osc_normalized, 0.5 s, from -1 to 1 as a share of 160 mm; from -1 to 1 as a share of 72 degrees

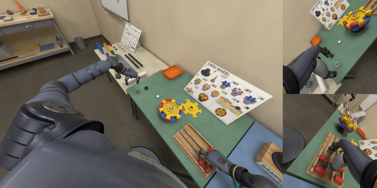R 286 -282 864, 0 0 -100, 45 89 0, 31, tips 15 24 124, 24 70 125, 7 70 125, -10 40 66, -21 39 59. L 518 329 978, 0 -1 -100, -68 73 -1, 61, tips 15 -9 125, 24 -85 126, 6 -85 126, -10 -40 66, -21 -39 59. Base. Camera 115 34 1521, 51 28 -81, 47 -88 0

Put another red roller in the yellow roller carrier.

[-0.010, -0.015, -0.201, 0.000, 0.000, 0.000, 0.56, -0.001, 0.044, 0.000, 0.001, -0.046, 0.000, -0.001, -0.047, 0.000, 0.000, 0.000, 0.000, 0.000, 0.000, 0.000, 0.000, 0.000, 0.000, 0.000, 0.000, 0.000, -0.27, 0.000, 0.000, 0.000, 0.000, 0.000, 0.000, 0.000, 0.000, 0.000, 0.000, 0.000, 0.000, 0.000, 0.000, 0.000, 0.000, 0.000, 0.000]
